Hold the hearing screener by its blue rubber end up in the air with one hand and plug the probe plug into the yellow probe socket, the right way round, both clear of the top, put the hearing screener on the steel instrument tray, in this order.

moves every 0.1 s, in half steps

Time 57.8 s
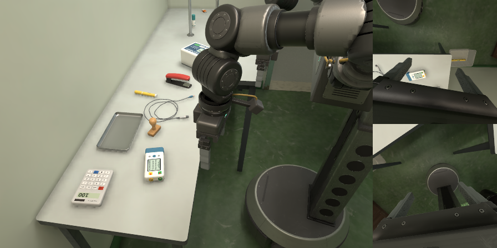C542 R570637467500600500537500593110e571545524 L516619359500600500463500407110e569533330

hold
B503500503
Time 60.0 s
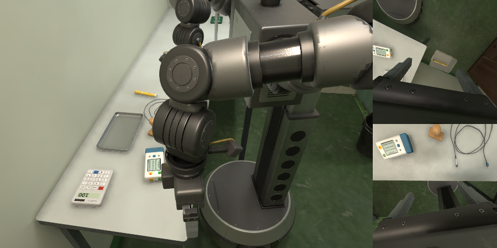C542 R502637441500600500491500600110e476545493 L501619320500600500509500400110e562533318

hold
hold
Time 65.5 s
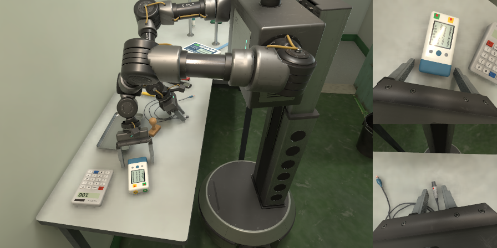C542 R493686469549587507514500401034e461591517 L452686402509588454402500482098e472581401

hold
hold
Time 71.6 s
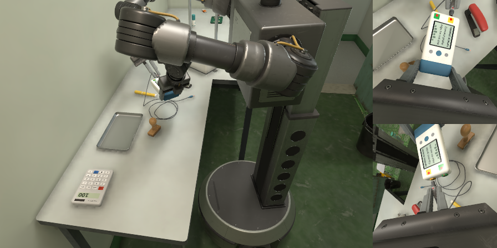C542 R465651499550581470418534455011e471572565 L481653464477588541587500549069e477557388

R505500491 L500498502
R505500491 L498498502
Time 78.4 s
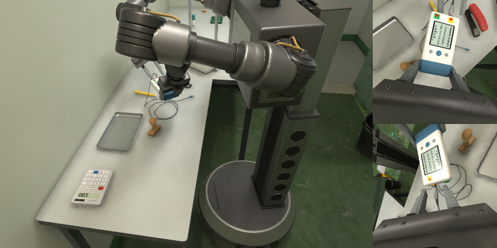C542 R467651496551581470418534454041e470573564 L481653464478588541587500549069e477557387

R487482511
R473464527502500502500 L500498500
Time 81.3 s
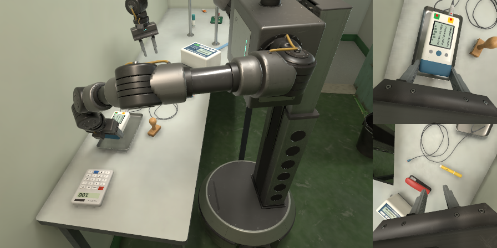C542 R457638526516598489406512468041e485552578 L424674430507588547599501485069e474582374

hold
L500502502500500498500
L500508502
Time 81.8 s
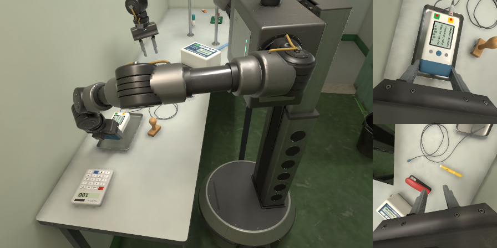C542 R457638526516598489406512468041e485552578 L424676431508588547599500485069e474583375

L502544504
L500540500
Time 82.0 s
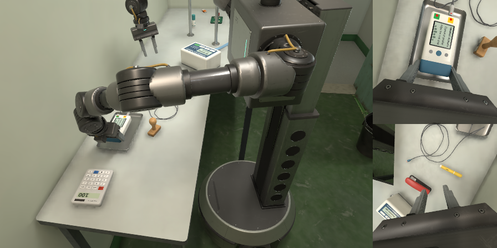C542 R457638526516598489406512468041e485552578 L424680431508588547599499485069e473586376

L500530500
L500522500
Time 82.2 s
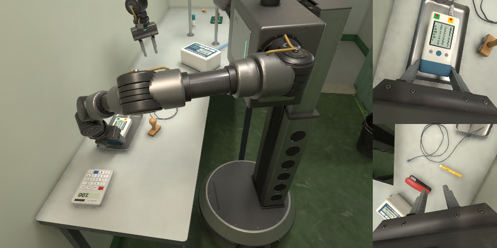C542 R457638526516598489406512468041e485552578 L424684431508588547599499485069e473589377

hold
L502504500
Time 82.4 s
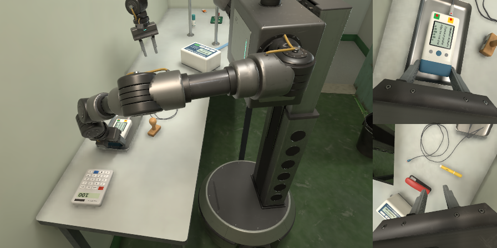C542 R457638526516598489406512468041e485552578 L424685431508588547599499485069e473590377

hold
hold
L500500500500500500518
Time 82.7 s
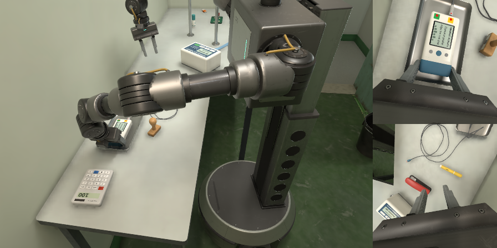C542 R457638526516598489406512468041e485552578 L424685431507588547599500485069e473590377

hold
hold
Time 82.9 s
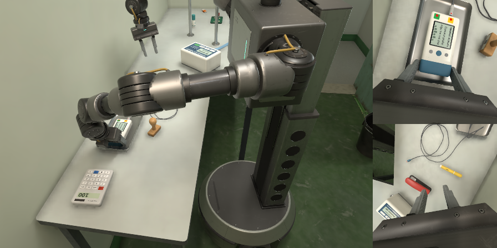C542 R457638526516598489406512468041e485552578 L424685431507588546599500485075e473590377

hold
hold
hold
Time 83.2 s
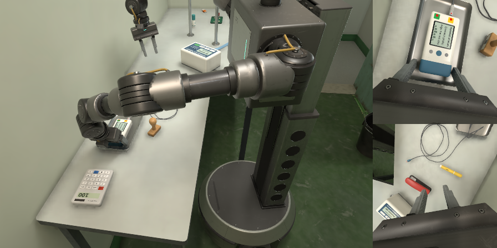C542 R457638526516598489406512468041e485552578 L424685431507588547599500485087e473590377

L502492500
L502478500
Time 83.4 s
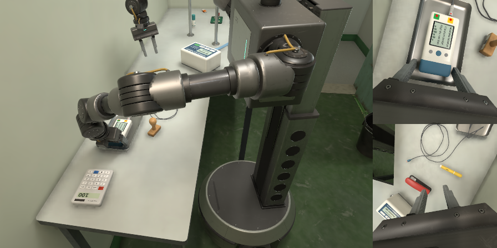C542 R457638526516598489406512468041e485552578 L424684431507588547599500485087e473590377

L500450500
L500424500
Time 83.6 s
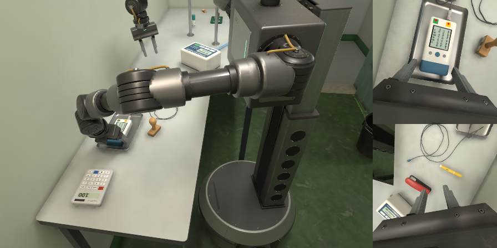C542 R457638526516598489406512468041e485552578 L424680431507588547599500485087e473587376

L500404500
L502398500
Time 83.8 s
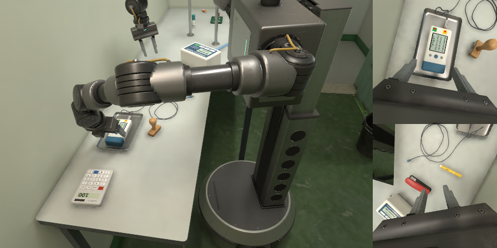C542 R457638526516598489406512468041e485552578 L424670431507588547599500485087e474581374

L502410500
L500428500
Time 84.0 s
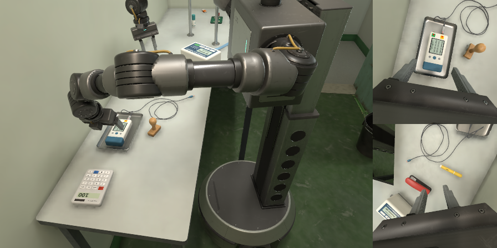C542 R457637526516598489406512468041e485552578 L424662431507588547599500485087e475574373

L500456500
L500478500
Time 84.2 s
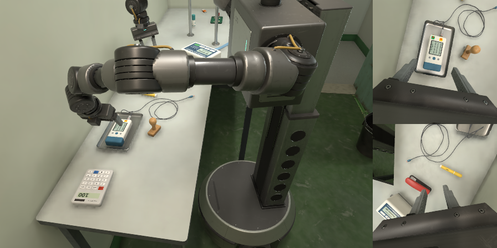C542 R457638526516598489406512468041e485552578 L424658431507588547599500485087e476571372

hold
L500498500
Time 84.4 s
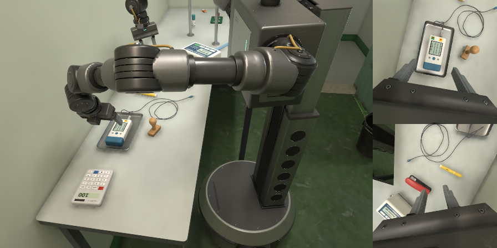C542 R457638526516598489406512468041e485552578 L424658431507588547599500485087e476570372

hold
hold
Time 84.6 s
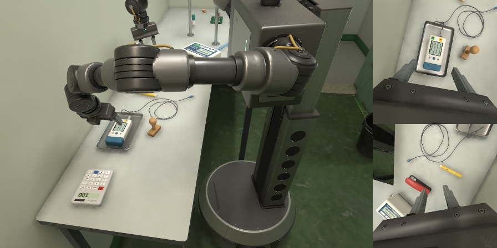C542 R457638526516598489406512468041e485552578 L424658431507588547599500485087e476570372

hold
hold
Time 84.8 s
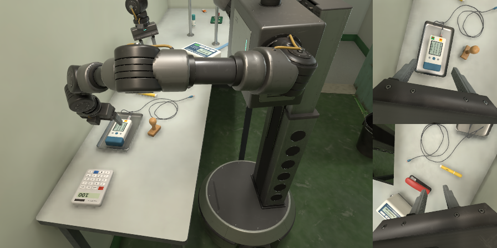C542 R457638526516598489406512468041e485552578 L424658431507588547599500485087e476570372

hold
hold
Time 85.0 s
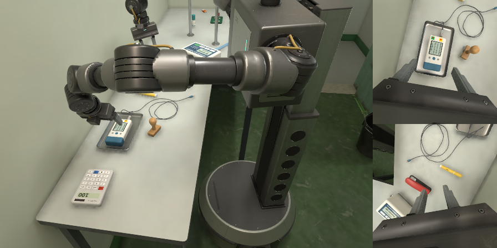C542 R457638526516598489406512468041e485552578 L424658431507588547599500485087e476570372

done
